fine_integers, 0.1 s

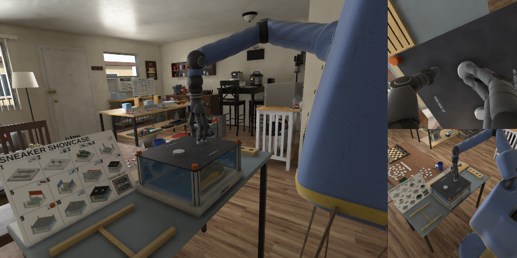R 702 -164 207, -2 1 -100, -93 37 2, 54, tips 0 -40 177, 15 35 176, -15 38 177. Base. Camera 54 610 476, 64 -74 -23, -76 -65 -4
70159,-16405,20658,17604,-25919,-272,5424,0,-4030,17676,1517,3532,17646,-1517,3756,17657,0,0,0

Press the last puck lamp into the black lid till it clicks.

70236,-16533,19127,17626,-26018,-19,5904,0,-4073,17682,1517,4050,17819,-1517,4056,17857,17,3,4
